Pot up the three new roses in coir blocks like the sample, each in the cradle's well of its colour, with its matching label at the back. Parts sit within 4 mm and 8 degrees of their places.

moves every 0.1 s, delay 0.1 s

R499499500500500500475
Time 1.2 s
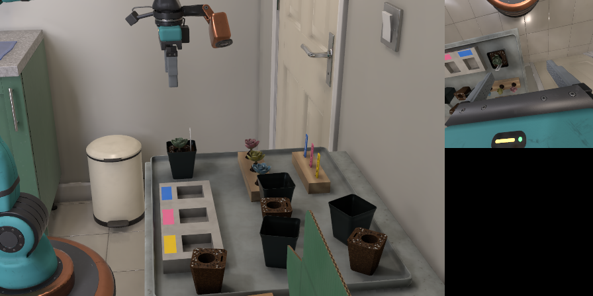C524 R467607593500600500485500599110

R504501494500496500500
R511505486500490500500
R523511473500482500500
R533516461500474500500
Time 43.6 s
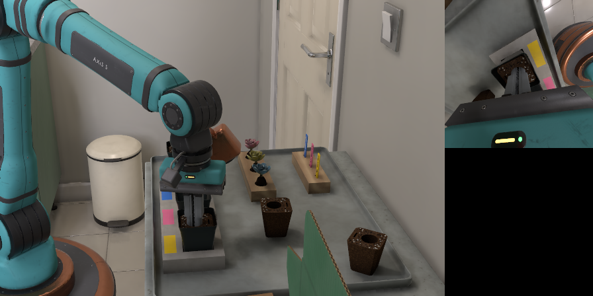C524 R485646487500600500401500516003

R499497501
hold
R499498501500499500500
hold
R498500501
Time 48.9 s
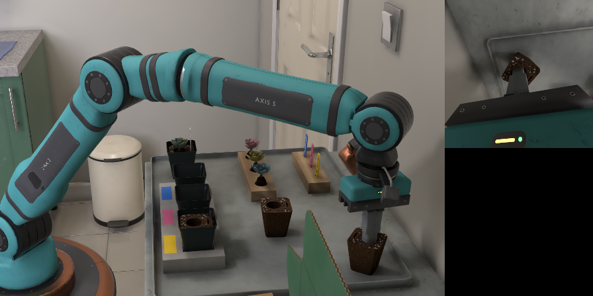C524 R562648477500600500403500476000

hold
hold
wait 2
R498487501500501499500
R496474502500503499500
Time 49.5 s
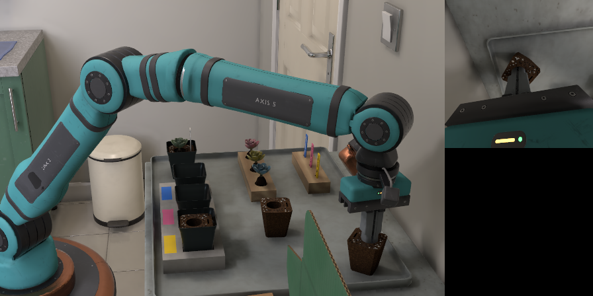C524 R562649477499600500403499476002

R488456505500510499500
R479445509500517500500
R467444515500528500500
R457448519500537500500
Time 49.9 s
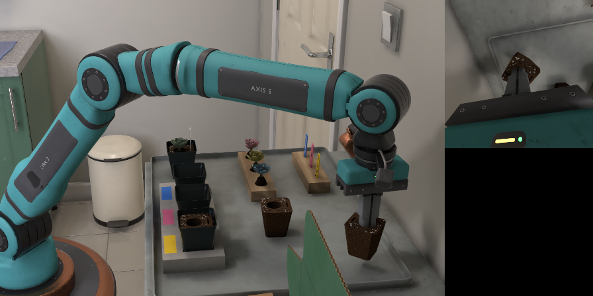C524 R560639478500600500401500484002

R448459523500544500500
R443468524500548500500
R441478525500550500500
R441485526500551500500
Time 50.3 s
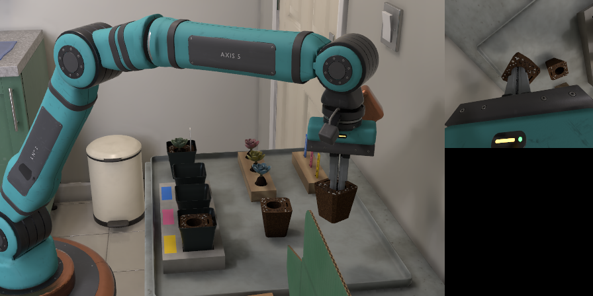C524 R546624484500600500404500528002

R441490526500551500500
R441493527500551500500
R441495526500551500500
R441497526500551500500
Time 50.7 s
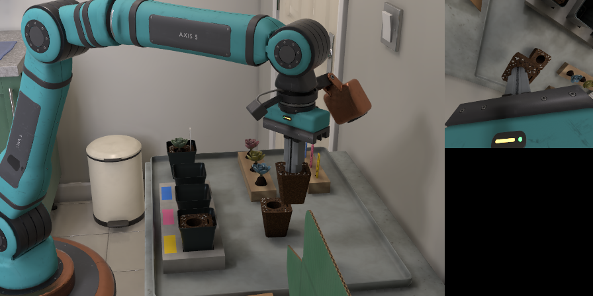C524 R527621492500600500434500575002

R441498526500551500500
R441499526500551500500
R441500526500552500500
R441502526500551500500
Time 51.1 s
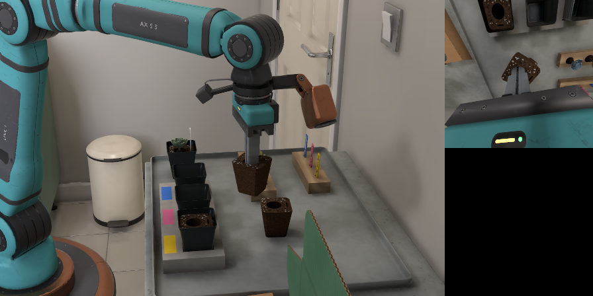C524 R509621500500600500485500599002

R442504525500551501500
R445506524500548501500
R454509520500540501500
R466511515500529500500
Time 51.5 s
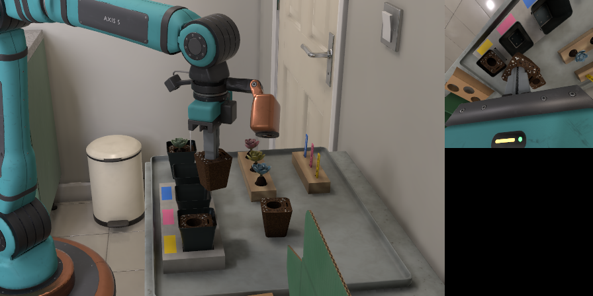C524 R490622508500600500540500592002

R479508509500517500500
R490504505
hold
hold
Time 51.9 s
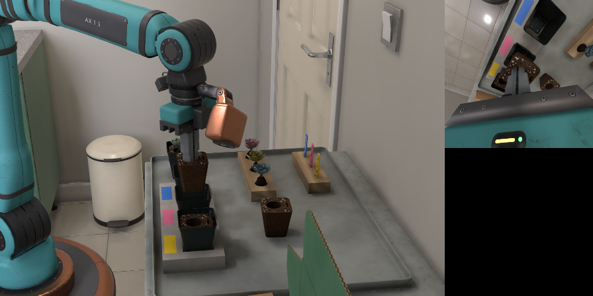C524 R482625512500600500562500578002

hold
R499504500499501500500
R499511499
R499523498
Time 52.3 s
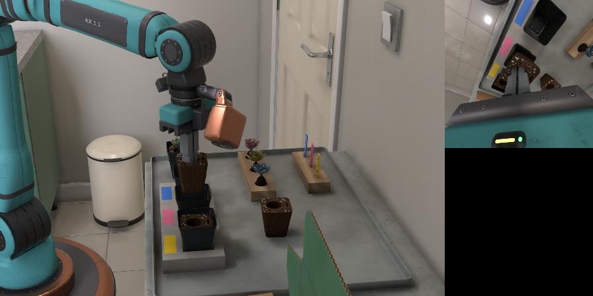C524 R482626512500600500563500578002

R499533499
R499539500
R499541501
R499535501
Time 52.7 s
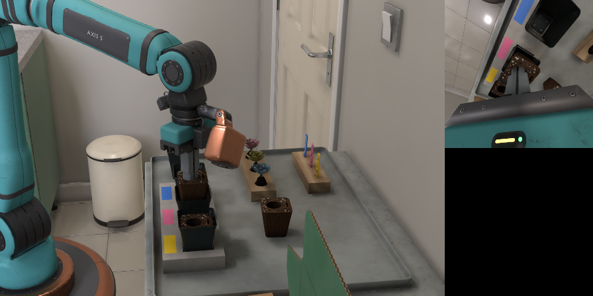C524 R482637511500600500563500577002

R499527501
R499516501
hold
hold
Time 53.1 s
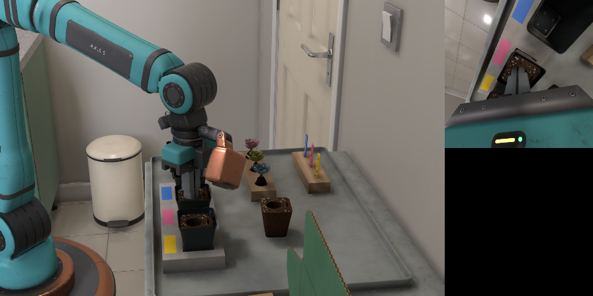C524 R482645511500600500563500577002

hold
hold
R499498500500501500495
hold
hold
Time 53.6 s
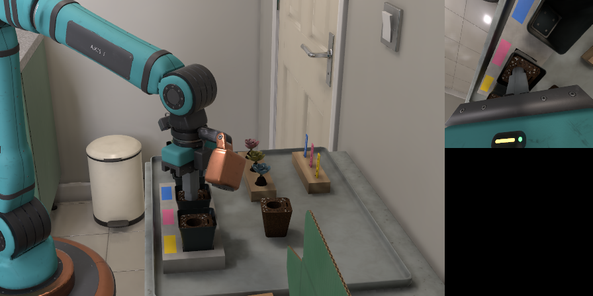C524 R482646511500600500564500577000

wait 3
R499499501500499500500
R499499501500498499500
hold
R499499501500498499510
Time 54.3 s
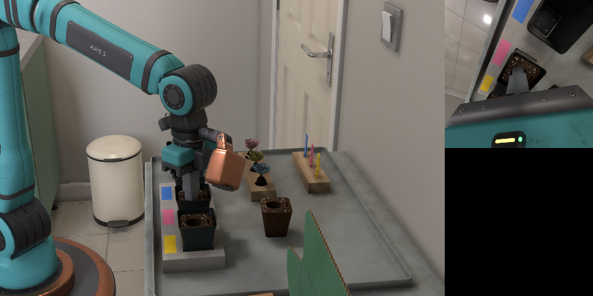C524 R482646511500600500563500577000

R499498501500499500508
hold
hold
hold
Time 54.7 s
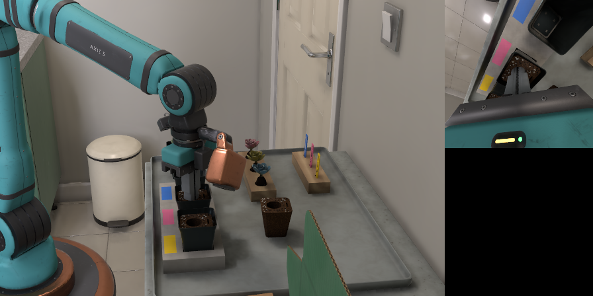C524 R482646511500600500562500578003

hold
R499497502
hold
R499498502
hold
R499500501
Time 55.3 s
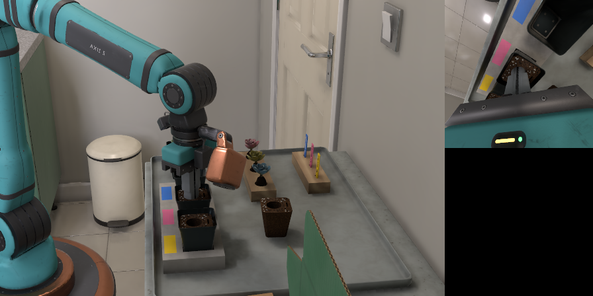C524 R482645512500600500562500578003

hold
hold
hold
R499499501500500500495
hold
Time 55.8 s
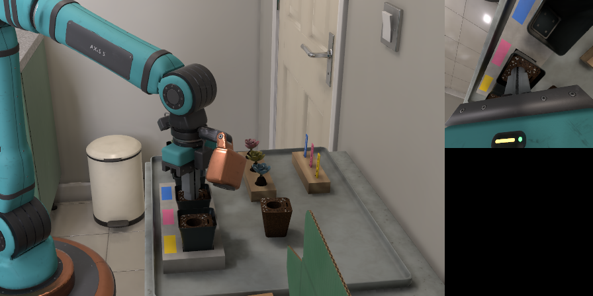C524 R482646512500600500562500578003

hold
hold
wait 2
R499487501
R499475501
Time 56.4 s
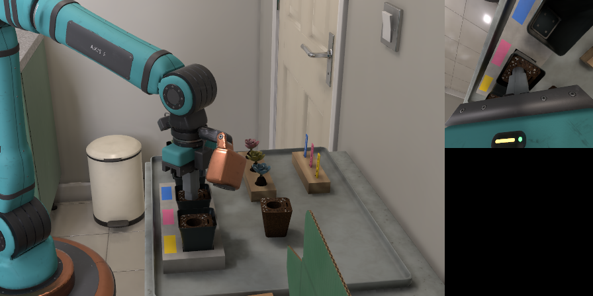C524 R482646512500600500562500578000

R501464501
R506461500500501499500
R522466498
R539475497500503500500
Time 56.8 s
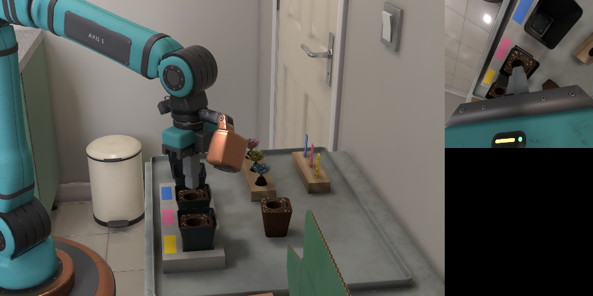C524 R483636512500600500563500578000

R555485495500503500500
R564492495500504500500
R567499494500504500500
R567506495500504500500
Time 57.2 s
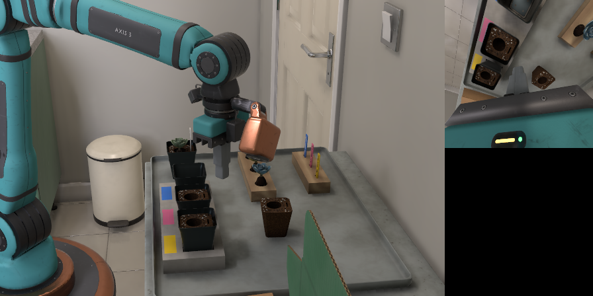C524 R500631510500600500565500576000

R560517496500504500500
R550526497
R533530498500502499500
R518528499
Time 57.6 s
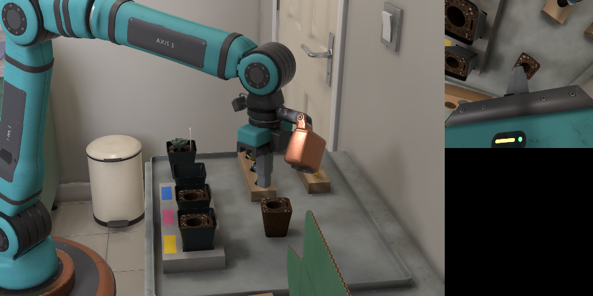C524 R519636508499600500568500573000

R507519500
hold
hold
hold
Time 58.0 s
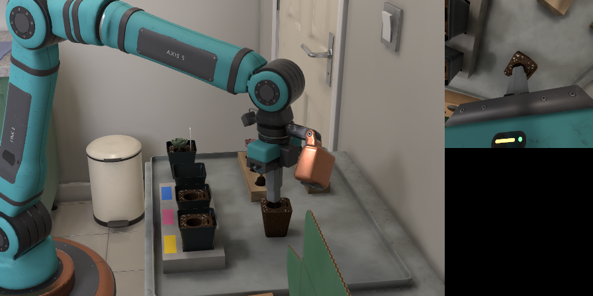C524 R522643508500600500569500573000

hold
R499499500
R500501500
R500503500
R500505500
R499506500
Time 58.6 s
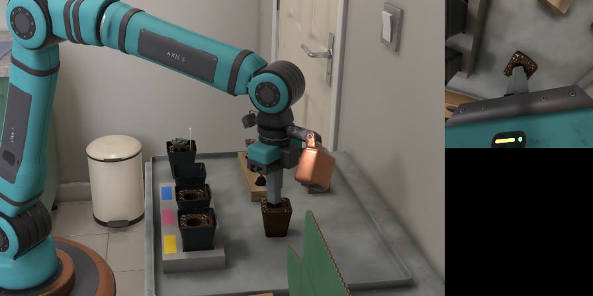C524 R523644508500600500569500573000

R499506500
R499506500
R499506501
R499506501
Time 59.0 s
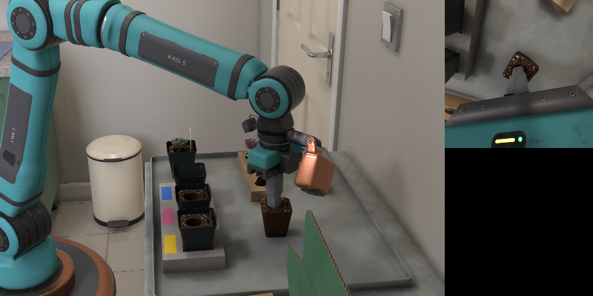C524 R523646508500600500569500573000

R499505501
R499503501
R499501501500500500510
R499499501500500500508
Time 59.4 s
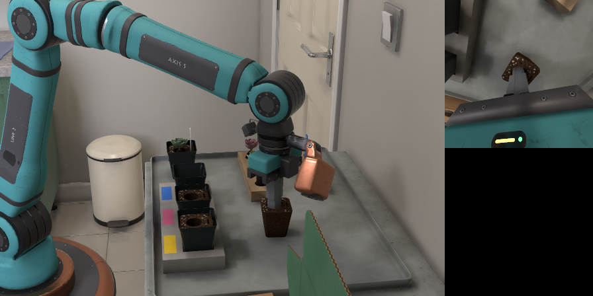C524 R523648508500600500569500573000

hold
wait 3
R498488501
R497476502
R494459504
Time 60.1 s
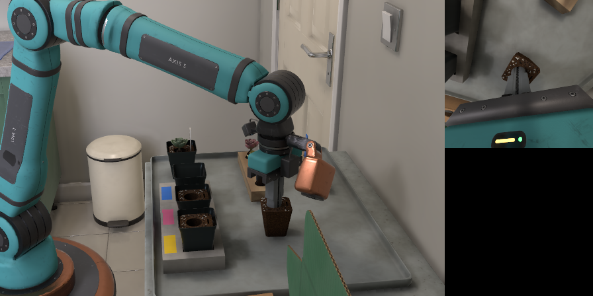C524 R523647508500600500569500573003

R489448507
R481443512500499500500
R472445518
R463453525500498500500
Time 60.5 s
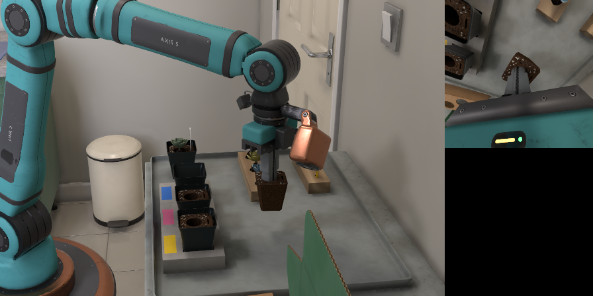C524 R519632510500600500568500573003

R455464530500497500500
R449476534
R445486536500497500500
R443494537500497500500
